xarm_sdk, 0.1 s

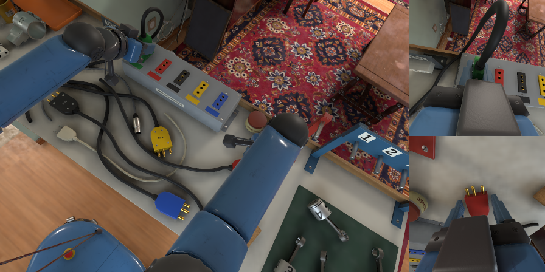R 657 -238 901, 0 -1 -100, -82 -57 0, 65. L 744 201 974, 78 5 -63, 6 -100 0, 22. Camera 392 -179 1485, 40 14 -90, 58 -80 13
right.set_servo_cartesian([657.2, -237.7, 901.2, 179.7, -0.3, -55.1])
right.set_gripper_position(589)
left.set_servo_cartesian([744.3, 201.3, 973.7, 179.8, -51.3, 3.8])
left.set_gripper_position(197)

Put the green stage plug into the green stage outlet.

right.set_servo_cartesian([654.7, -238.8, 896.1, 180.1, -0.5, -55.1])
left.set_servo_cartesian([741.5, 200.4, 983.9, 179.8, -51.9, 3.9])
left.set_gripper_position(72)
